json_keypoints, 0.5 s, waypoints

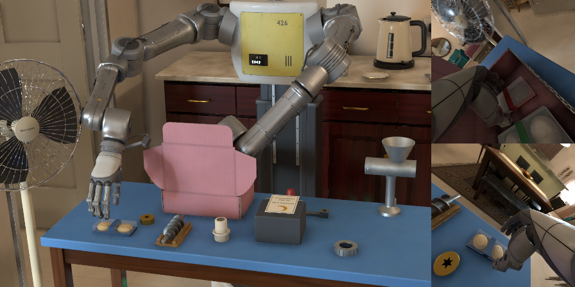R 850 -260 71, 0 -4 -100, 100 5 0, 69, tips 12 9 134, 25 93 136, 7 94 135, -11 94 131. L 647 -93 27, 17 1 -99, -4 100 0, 59, tips 12 -12 134, 25 -87 135, 7 -88 135, -11 -88 131. Base. Camera 2389 619 854, -89 -33 -33, -33 94 -4
{"right": {"points": [849.8, -254.8, 190.7, 805.3, -262.3, 71.0, 893.8, -257.7, 70.7], "thumb": [11.7, 8.7, 134.3], "index": [25.0, 93.4, 135.7], "middle": [6.5, 93.6, 135.2], "ring": [-11.3, 94.3, 131.4]}, "left": {"points": [626.0, -94.0, 144.7, 644.9, -53.4, 26.6, 648.2, -132.0, 26.4], "thumb": [12.3, -12.4, 133.9], "index": [25.4, -87.1, 135.1], "middle": [6.6, -87.5, 135.2], "ring": [-11.4, -88.2, 131.3]}, "base": [0.0, 0.0, 0.000]}

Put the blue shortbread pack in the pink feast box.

{"right": {"points": [856.3, -261.4, 202.2, 811.6, -250.9, 82.8, 900.3, -253.1, 82.4], "thumb": [11.5, 8.5, 134.2], "index": [24.9, 93.2, 135.6], "middle": [6.5, 93.4, 135.3], "ring": [-11.3, 94.4, 131.4]}, "left": {"points": [622.5, -93.1, 182.2, 641.4, -52.5, 64.1, 644.7, -131.1, 63.9], "thumb": [12.5, -12.9, 133.9], "index": [24.5, -87.8, 135.1], "middle": [6.5, -87.2, 135.1], "ring": [-11.4, -88.4, 131.3]}, "base": [0.0, -0.1, 0.000]}
